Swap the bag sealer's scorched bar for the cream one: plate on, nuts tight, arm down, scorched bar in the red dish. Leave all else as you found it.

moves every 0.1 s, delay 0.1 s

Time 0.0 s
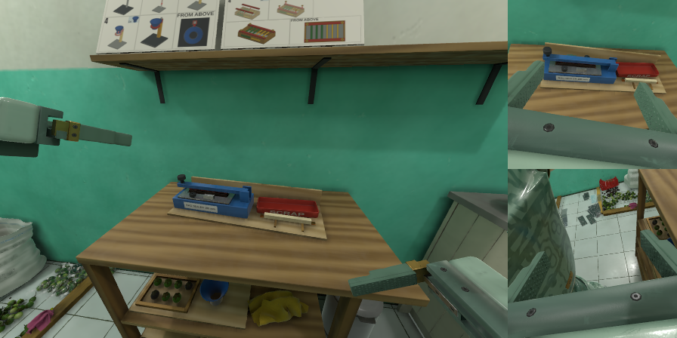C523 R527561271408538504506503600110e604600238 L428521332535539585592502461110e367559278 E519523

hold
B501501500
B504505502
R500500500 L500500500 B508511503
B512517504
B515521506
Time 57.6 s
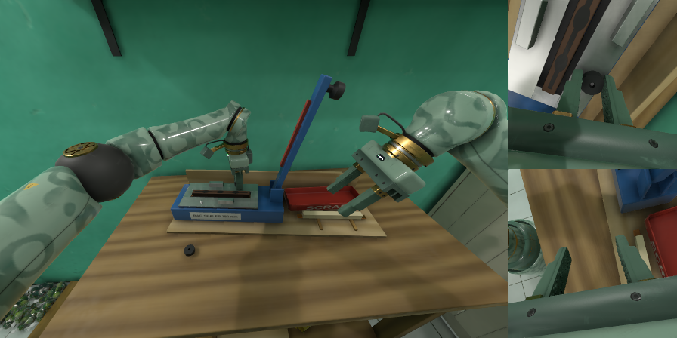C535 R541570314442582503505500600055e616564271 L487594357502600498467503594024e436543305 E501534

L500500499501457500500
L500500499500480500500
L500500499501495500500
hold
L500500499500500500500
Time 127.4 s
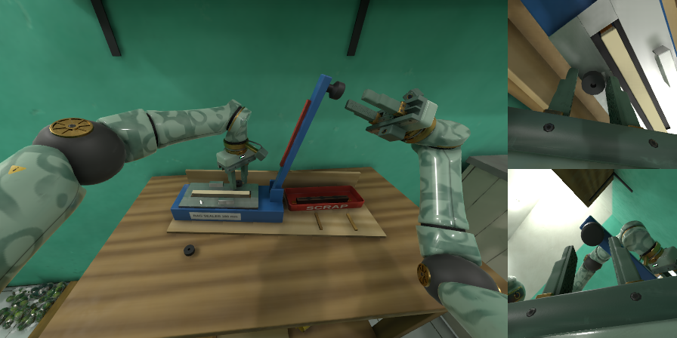C535 R552525345408464513490556582040e587588283 L487593357502600498433500426035e438533304 E501534

L500500499501447499500
L500499499500447500500e498506500
L500499499500446499500
L500500500500447499500
L499500500500447500500
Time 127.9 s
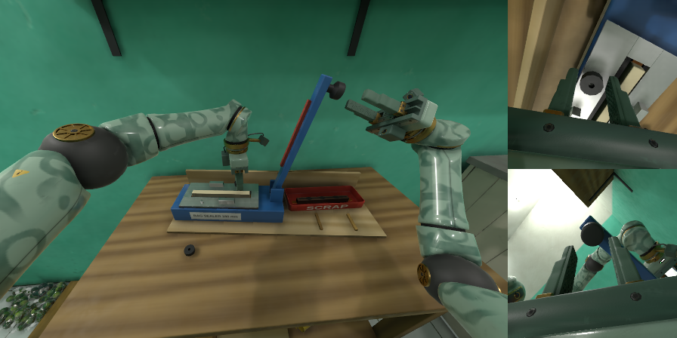C535 R552525345408464513490556582040e586588283 L487593357502600498526498404035e437535304 E501534

L500500499500447500500
L500499499500446499500
L500499499500446499500
L500499499500446500500
L500500500501446500500
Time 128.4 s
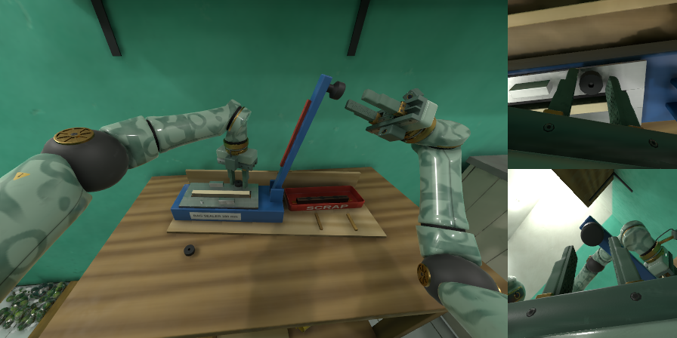C535 R552525345408464513490556582040e587588283 L487593357502600498598497481035e437537305 E501534

L500499500501447499500
L499499499500446499500
L499500499499447499500
L500500499500447500500
L500500499500447500500
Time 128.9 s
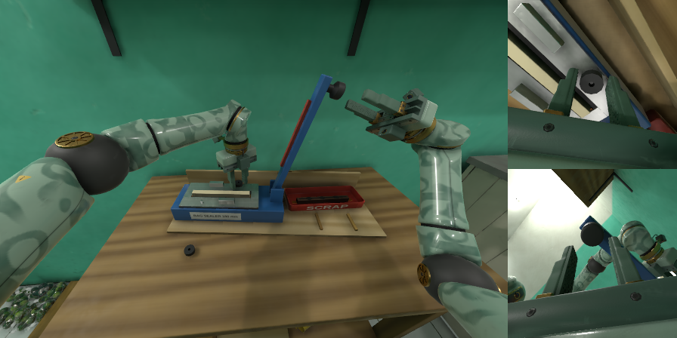C535 R552525345408464513490556582040e587588283 L487593357502600499576499565035e436538305 E501534

L500499499500447499500
L500499499500446499500
L500500499500447500500
L500500499500447500500
L500499500500447499500
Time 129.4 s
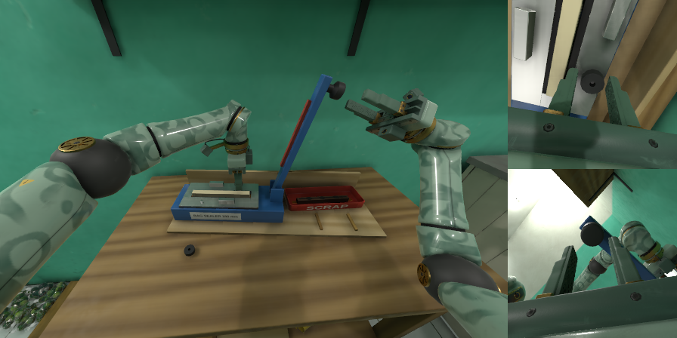C535 R552525345408464513490556582040e586588283 L487594357502600499476502597035e436541305 E501534

L500499500500446499500
L500500499500450500500
L500500499500469500500
hold
hold
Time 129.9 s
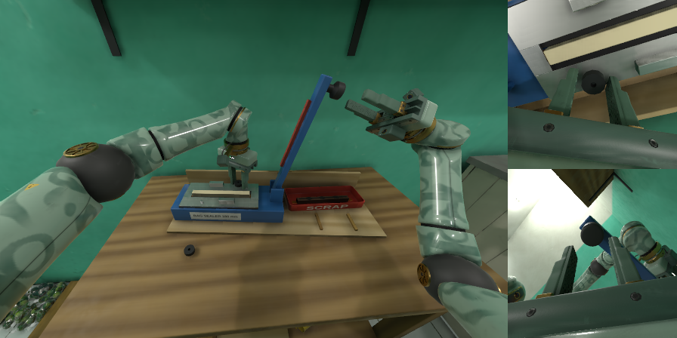C535 R552525345408464513490556582040e586588283 L487594357502600499414502552035e436543305 E501534

L500499499500500500500
hold
hold
L500499500500523500465
L500499500500545500500
L500499499500553500500
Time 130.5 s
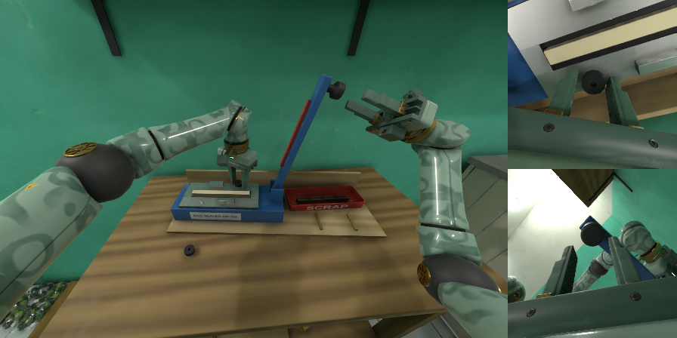C535 R552525345408464513490556582040e587588283 L487594357502600498428503569024e436542305 E501534

L500499499500554501500
L500499499500553501500
L500499499500554501500
L500499500500553501500
L499499500501553501500e500499501
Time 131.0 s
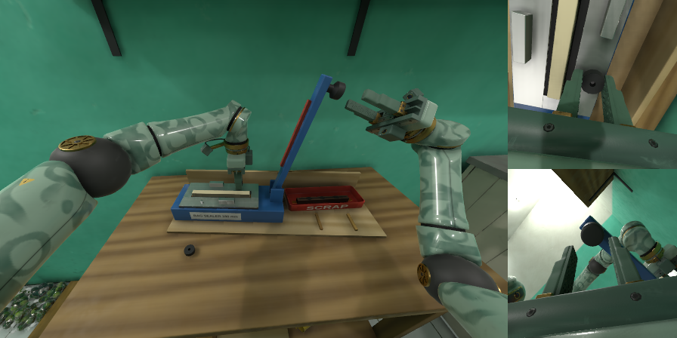C535 R552525345408464513490556582040e587588283 L487594357502600498520501598024e436539305 E501534

L499499500501554501500
L500499501501554501500
L500499501501554501500
L500499501501554501500
L500499501501553501500
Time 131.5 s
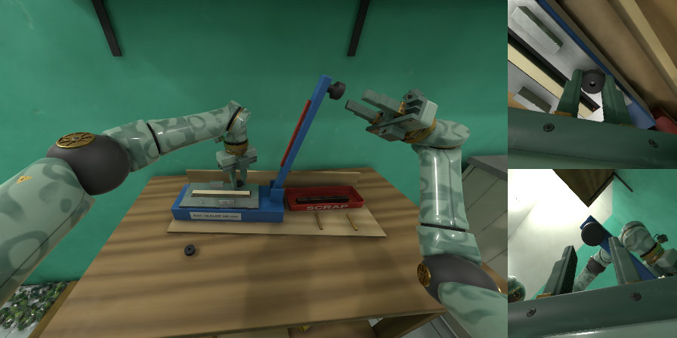C535 R552525345408464513490556582040e587588283 L487594357503600498590499544024e436538305 E501534

L500499501501554501500
L500499501501553501500
L501499501501553501500
L501499501502554501500
L501499501502554501500
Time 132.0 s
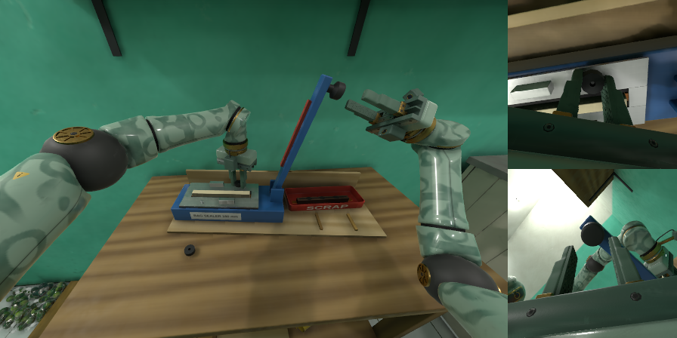C535 R552525345408464513490556582040e587588283 L487594357503600498580496440024e437536305 E501534

L501499501501553501500
L502499501501554501500
L502498501502554501500
L502498501502554501500
L502498500501553501500
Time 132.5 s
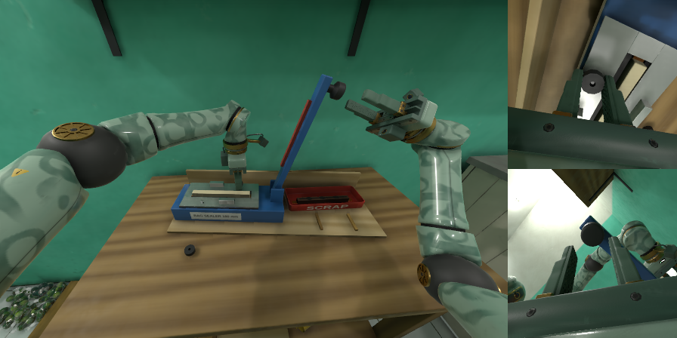C535 R552525345408464513490556582040e587588283 L487594357502600498491498400024e437534304 E501534

L502498500501553501500
L502498500501554500500
L502498500501554500500
L502498499501553501500
L502498499501550501500
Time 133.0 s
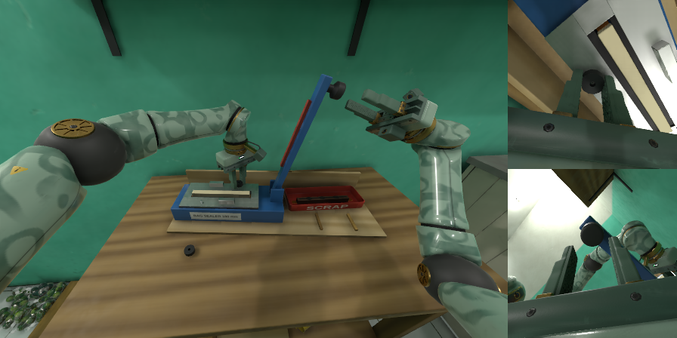C535 R552525345408464513490556582040e587588283 L487594357502600498417501445024e438533304 E501534

L502498499501531500500
L501498499501511500500
L501498499501502500500
hold
L501498499501496500511
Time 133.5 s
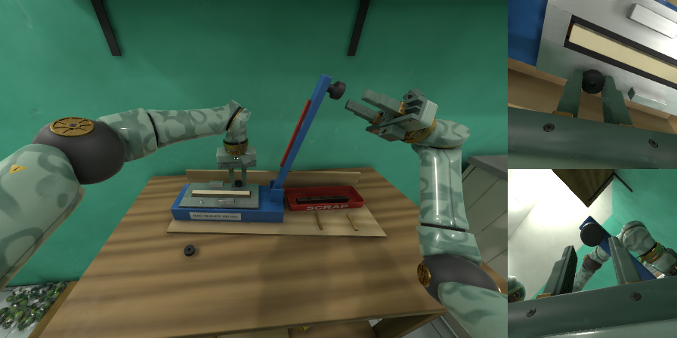C535 R552525345408464513490556582040e587588283 L487594357502600498401502490024e438532304 E501534

L501498499501477500500
L500499499501458500500
L500500500500449499500
L500500500500446499500
L500499499500446499500e498504501
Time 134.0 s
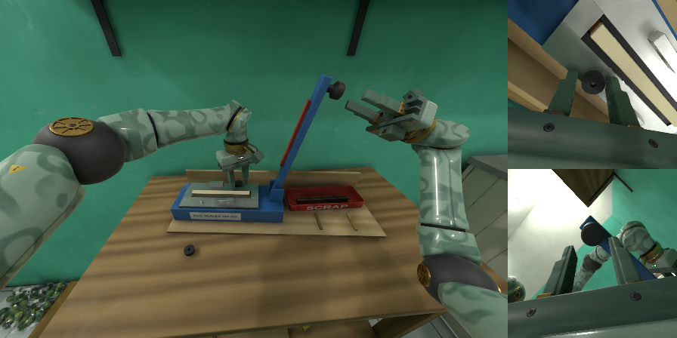C535 R552525345408464513490556582040e586588283 L487594357502600499419501441035e438533304 E501534

L500499499500446499500
L500500499500447499500
L500500500500447500500
L500500499500447500500
L500499499500446499500
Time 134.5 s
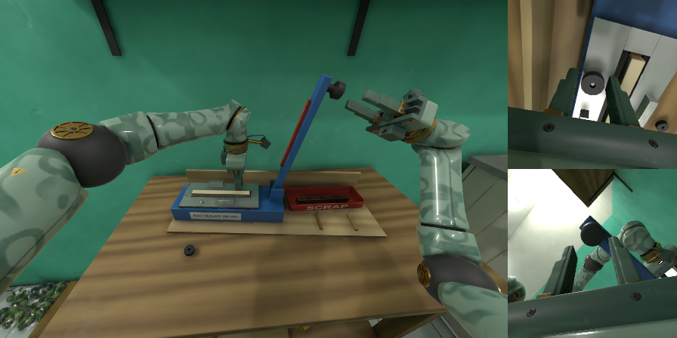C535 R552525345408464513490556582040e586588283 L487594357502600498517498401035e437535304 E501534

L499499499501447499500
L499499500500447500500
L500499499500446500500
L501500499500447499500
L500500499500447499500
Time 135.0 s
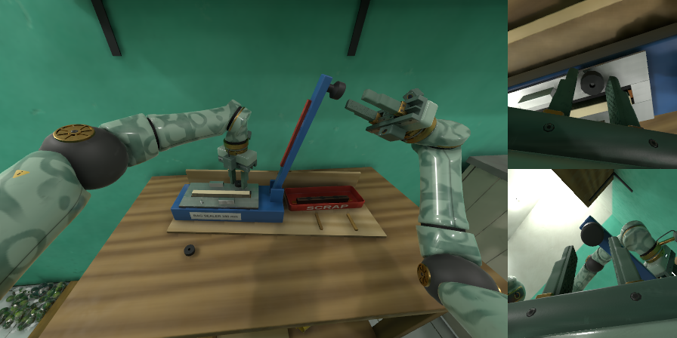C535 R552525345408464513490556582040e586588283 L487594357502600499592498461035e437536304 E501534

L499500500500447500500e499507500
L500499500500446500500
L500499499500446499500
L500500499500447499500
L499500499500447500500
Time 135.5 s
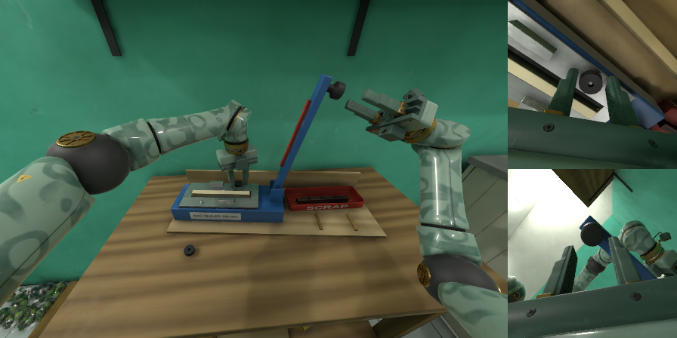C535 R552525345408464513490556582040e586588283 L487594357502600498587499549035e436538305 E501534

L500499499500446500500
L500499499500446500500
L500499499500447499500
L500500499500447499500
L500500499500447500500
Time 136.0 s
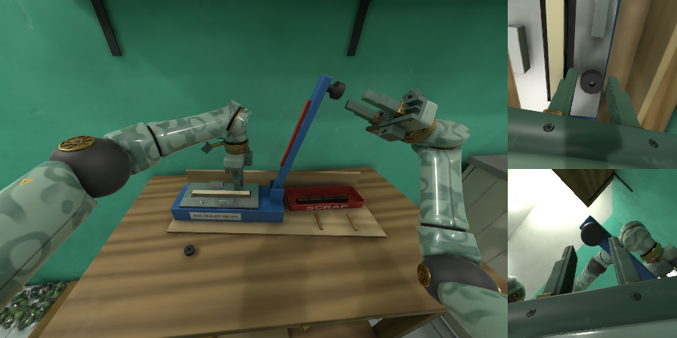C535 R552525345408464513490556582040e586588283 L487594357502600499496502600035e436541305 E501534

L500499500500447500500
L500499500500447500500
L500500499500450499500
L500500499500469499500
L500499499500488500500
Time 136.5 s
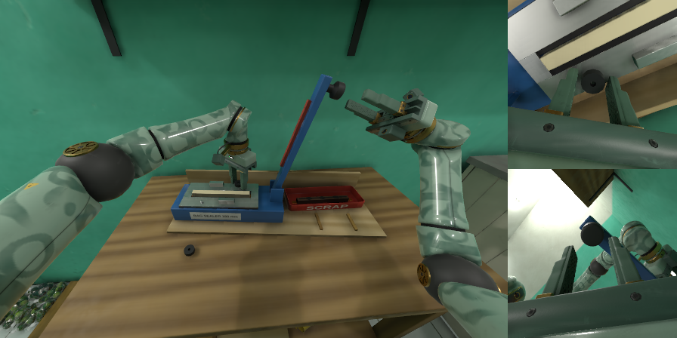C535 R552525345408464513490556582040e586588283 L487594357502600498420503560035e436543305 E501534

hold
hold
L499499500500523500465
L499499500500545500500
L500499500500553501500
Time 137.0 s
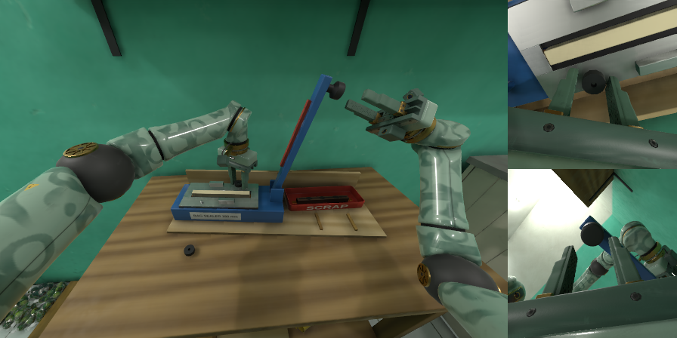C535 R552525345408464513490556582040e586588283 L487594357502600498421503562033e436542305 E501534

L500499499500554501500
L500499499500554500500
L500499500500554501500
L500499500501553501500
L500499500501554501500
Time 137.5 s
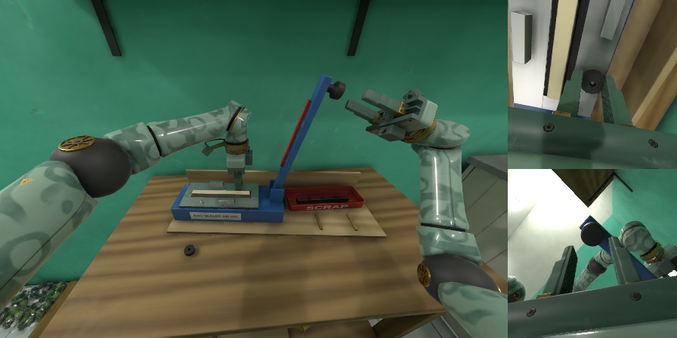C535 R552525345408464513490556582040e587588283 L487594357502600498520501598024e436539305 E501534

L499499500501554501500
L500499501501553501500
L500499501501554501500
L500499501501554501500
L500499501501553501500
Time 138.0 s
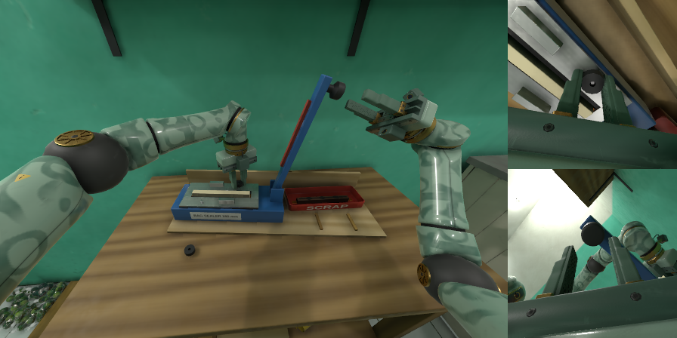C535 R552525345408464513490556582040e587588283 L487594357503600498594498535024e436537305 E501534

L500499501501553501500
L500499501501553501500
L500499501501554501500
L501499501502554501500
L501499501502554501500
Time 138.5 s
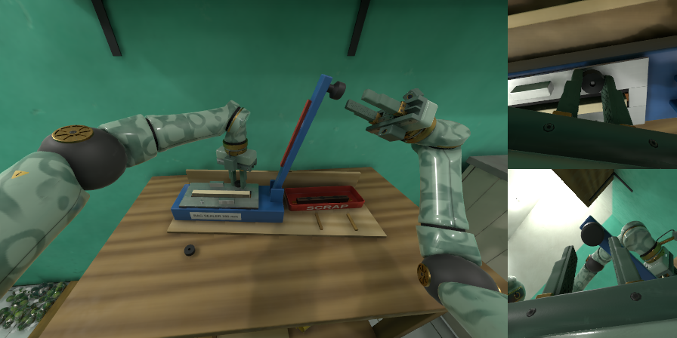C535 R552525345408464513490556582040e587588283 L487594357503600497580496440024e437535304 E501534

L501499501502554501500e501500501
L501499501502554501500
L501499501501554501500
L502499501501554501500
L502499501501554501500
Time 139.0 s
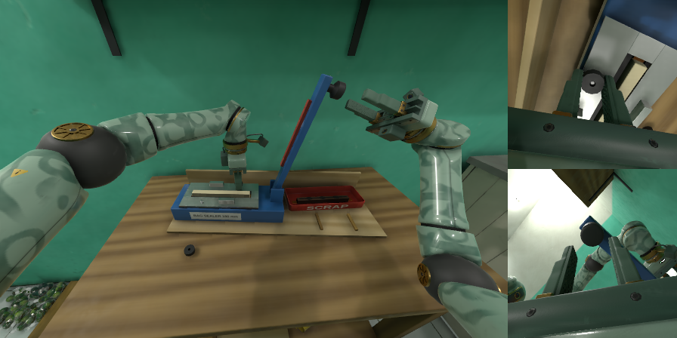C535 R552524345408464513490556582040e587588283 L487594357502600498492498400024e437534304 E501534

L502499500501553500500
L501499500501554500500
L501499500501554500500
L501499500501554500500
L501499500501550501500
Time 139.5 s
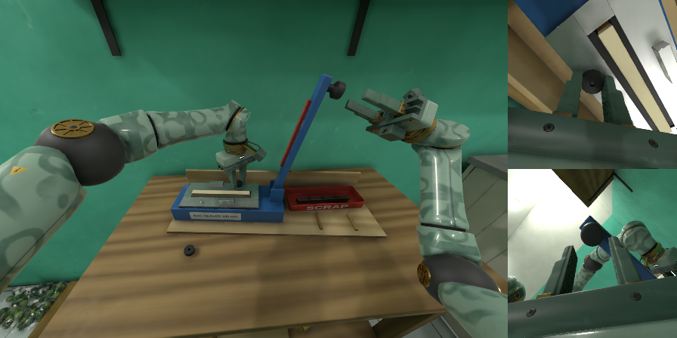C535 R552524345408464513490556582040e587588283 L487594357502600498416501445024e438533304 E501534

L501499500501532501500
L501499499501511500500
hold
hold
L501499499501477500511
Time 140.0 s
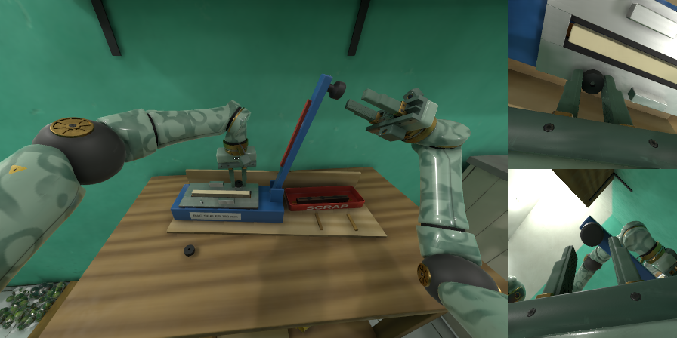C535 R552525345408464513490556582040e587588283 L487594357502600498401502490024e438533304 E501534

L501499499501454500500
L500499500500445500500
L500499500500445499500
L500499500501445499500
L499499499500445499500
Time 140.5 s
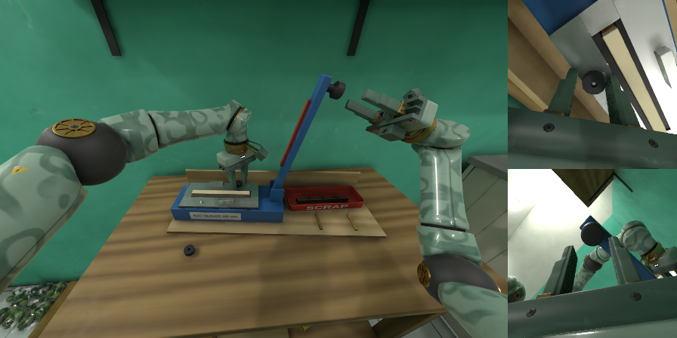C535 R552525345408464513490556582040e586588283 L487594357502600498434500425035e438533304 E501534

L499500499500445499500
L500500499500445499500
L500500499500446500500
L500499499500445500500e500506501
L500499499500445499500
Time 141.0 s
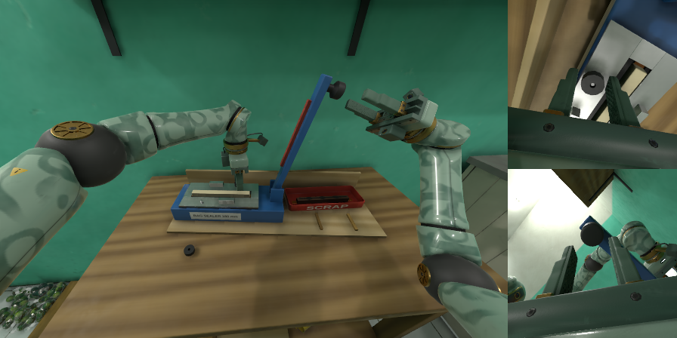C535 R552525345408464513490556582040e586588283 L487594357502600498539498408035e437535304 E501534

L500500500500444499500
L500500500500446500500
L500499499500445500500
L500499499501445499500
L499499499501445499500
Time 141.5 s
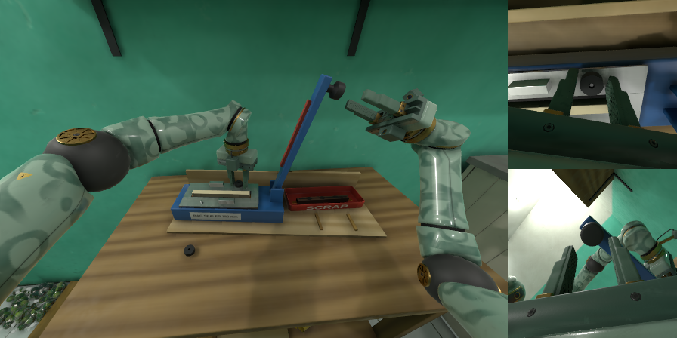C535 R552525345408464513490556582040e586588283 L487594357502600498597498477035e437537305 E501534

L499500499500445500500
L500500499500446500500
L501500499500446499500
L500499500500446499500
L500499499500445499500
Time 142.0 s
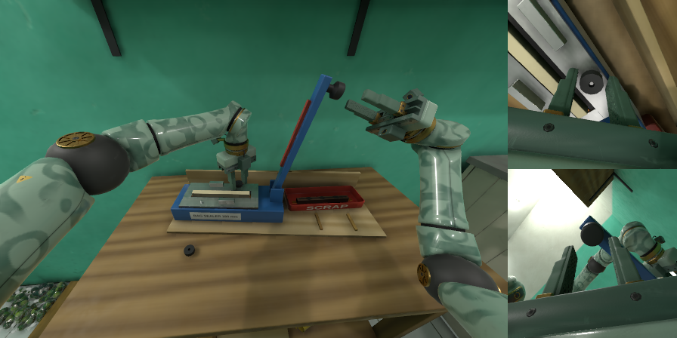C535 R552525345408464513490556582040e586588283 L487594357502600499570499571035e436539305 E501534

L500499499500445500500
L500499499500445500500
L500500499500446499500
L500500499500445499500
L500499500500450499500
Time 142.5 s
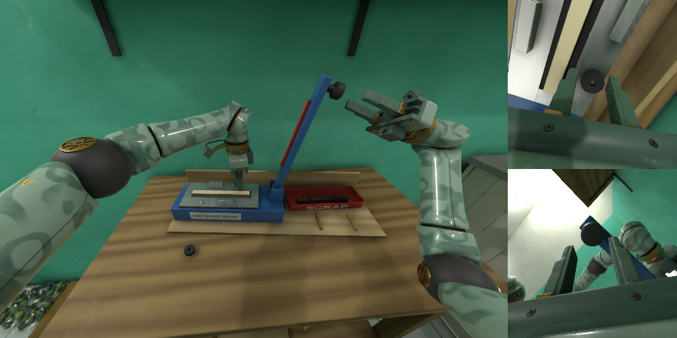C535 R552525345408464513490556582040e586588283 L487594357502600499464502593035e436541305 E501534

L500499499500469500500
L500500499500488500500
hold
hold
L499499499500524500465
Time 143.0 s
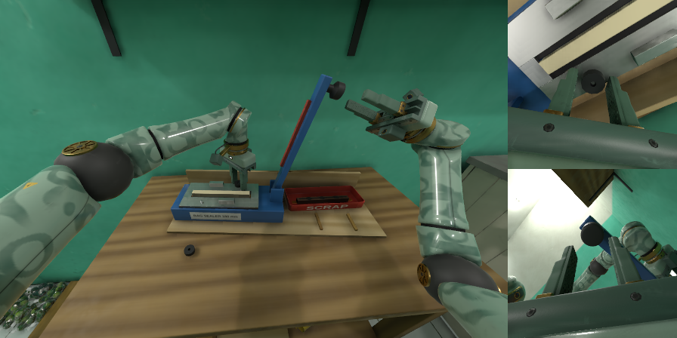C535 R552525345408464513490556582040e586588283 L487594357502600499431502573035e436542305 E501534

L499499499500547501500
L500499499500555501500
L500499499500556501500
L499499500500555501500
L499499500500555501500
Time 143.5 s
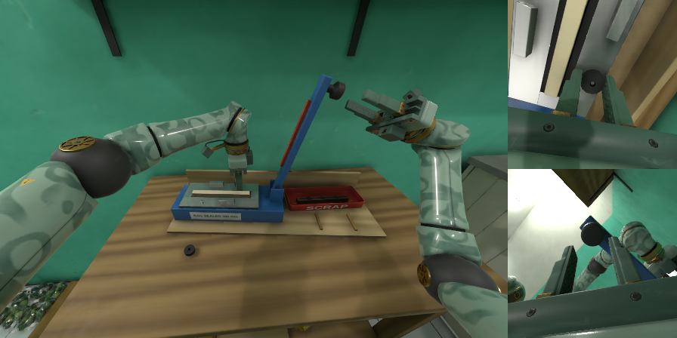C535 R552525345408464513490556582040e586588283 L487594357502600499501501600026e436540305 E501534

L499499500500555501500
L499499501500556501500
L499499501501555501500
L499499501501556501500
L500499501501556501500
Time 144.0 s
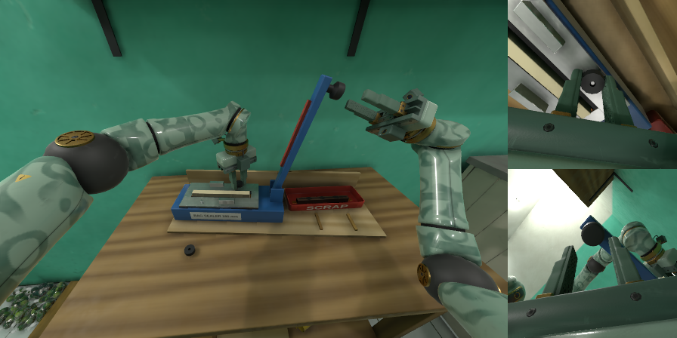C535 R552525345408464513490556582040e586588283 L487594357503600498587499550026e436538305 E501534

L500499501501556501500
L500499502501555502500
L500499502501555502500e503500500
L500499502501556501500
L501498501501555501500
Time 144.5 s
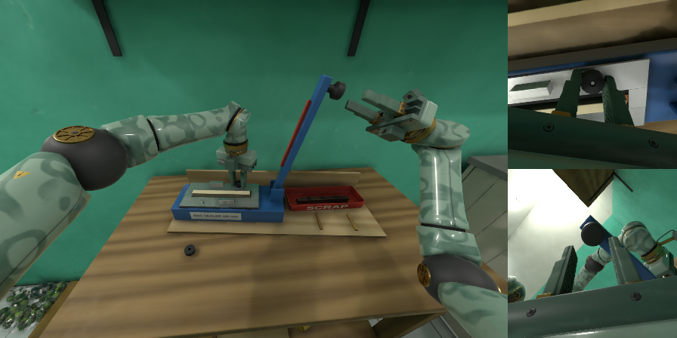C535 R552525345408464513490556582040e587588283 L487594357502600498587497450026e437536305 E501534

L501498501501555501500
L501498501501556500500
L501499501501556500500
L501499501501557500500
L500499500501558501500
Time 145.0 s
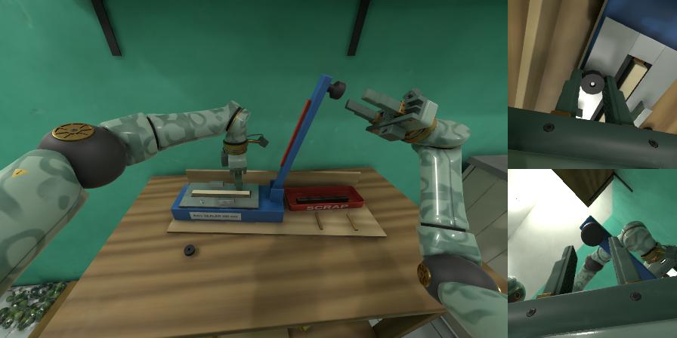C535 R552524345408464513490556582040e586588283 L487594357502600498491498400026e437534304 E501534

L499499501501557501500
L499499501501556501500
L500499501501553501500
L500499501501535500500
L501499500500515500500
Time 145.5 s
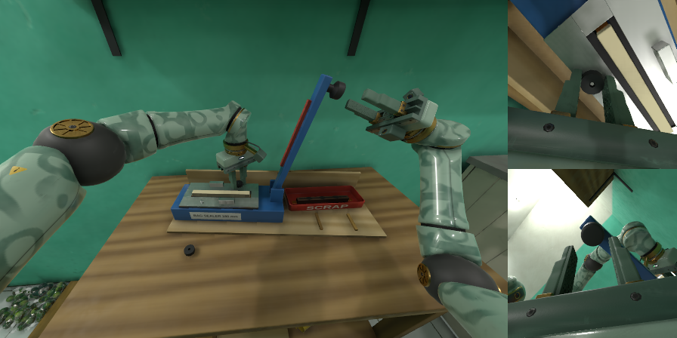C535 R552524345408464513490556582040e587588283 L487594357502600498416501445027e437533304 E501534

hold
hold
L501499499501501500514
hold
hold
